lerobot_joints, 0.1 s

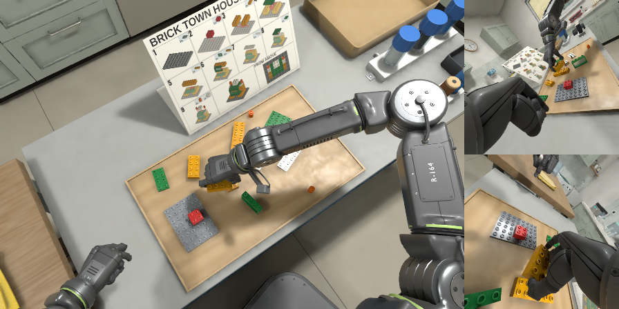R joints 103 52 -116 111 85 -36 11, 509 -135 926, 0 -1 -100, 64 77 -1, 39, tips 13 6 98, 12 77 100, 5 38 53, -8 36 47, -18 35 43. L joints 86 57 -92 98 129 -43 -48, 527 137 976, 2 -32 -95, -33 89 -31, 0, tips 17 -37 67, 15 -40 104, 5 -37 62, -8 -34 55, -19 -32 50. Torso joints 694. Base. Camera 323 29 1733, 25 -28 -93, -73 -68 1
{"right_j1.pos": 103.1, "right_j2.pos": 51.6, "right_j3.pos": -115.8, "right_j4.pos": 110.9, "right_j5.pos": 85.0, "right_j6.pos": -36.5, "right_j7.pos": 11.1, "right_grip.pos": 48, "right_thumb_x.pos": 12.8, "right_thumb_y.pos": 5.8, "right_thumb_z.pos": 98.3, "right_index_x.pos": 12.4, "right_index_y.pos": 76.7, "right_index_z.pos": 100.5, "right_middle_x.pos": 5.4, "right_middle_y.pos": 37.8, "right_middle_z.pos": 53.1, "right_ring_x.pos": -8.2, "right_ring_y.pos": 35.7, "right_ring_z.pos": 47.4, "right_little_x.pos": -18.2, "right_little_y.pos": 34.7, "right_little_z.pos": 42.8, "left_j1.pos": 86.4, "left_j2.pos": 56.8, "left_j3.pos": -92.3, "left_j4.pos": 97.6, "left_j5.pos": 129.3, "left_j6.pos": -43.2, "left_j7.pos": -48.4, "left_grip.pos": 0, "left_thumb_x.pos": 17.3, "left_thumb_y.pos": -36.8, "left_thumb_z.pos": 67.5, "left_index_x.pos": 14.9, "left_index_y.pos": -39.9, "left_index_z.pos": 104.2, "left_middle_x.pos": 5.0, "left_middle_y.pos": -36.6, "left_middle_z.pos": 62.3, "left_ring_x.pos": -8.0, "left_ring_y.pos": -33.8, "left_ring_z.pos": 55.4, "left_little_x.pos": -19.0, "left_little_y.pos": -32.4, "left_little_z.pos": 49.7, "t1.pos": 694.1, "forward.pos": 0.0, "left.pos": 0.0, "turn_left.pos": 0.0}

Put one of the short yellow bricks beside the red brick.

{"right_j1.pos": 99.1, "right_j2.pos": 41.8, "right_j3.pos": -110.5, "right_j4.pos": 101.4, "right_j5.pos": 98.4, "right_j6.pos": -37.5, "right_j7.pos": -7.8, "right_grip.pos": 30, "right_thumb_x.pos": 13.1, "right_thumb_y.pos": 14.3, "right_thumb_z.pos": 97.4, "right_index_x.pos": 13.0, "right_index_y.pos": 63.6, "right_index_z.pos": 99.9, "right_middle_x.pos": 5.4, "right_middle_y.pos": 37.8, "right_middle_z.pos": 53.1, "right_ring_x.pos": -8.2, "right_ring_y.pos": 35.8, "right_ring_z.pos": 47.3, "right_little_x.pos": -17.8, "right_little_y.pos": 34.4, "right_little_z.pos": 43.2, "left_j1.pos": 86.3, "left_j2.pos": 56.8, "left_j3.pos": -92.2, "left_j4.pos": 97.6, "left_j5.pos": 129.3, "left_j6.pos": -43.1, "left_j7.pos": -48.5, "left_grip.pos": 0, "left_thumb_x.pos": 17.3, "left_thumb_y.pos": -36.9, "left_thumb_z.pos": 67.5, "left_index_x.pos": 14.3, "left_index_y.pos": -39.3, "left_index_z.pos": 104.4, "left_middle_x.pos": 5.0, "left_middle_y.pos": -36.6, "left_middle_z.pos": 62.2, "left_ring_x.pos": -8.0, "left_ring_y.pos": -33.8, "left_ring_z.pos": 55.3, "left_little_x.pos": -19.0, "left_little_y.pos": -32.5, "left_little_z.pos": 49.7, "t1.pos": 694.3, "forward.pos": 0.0, "left.pos": -0.1, "turn_left.pos": 0.0}
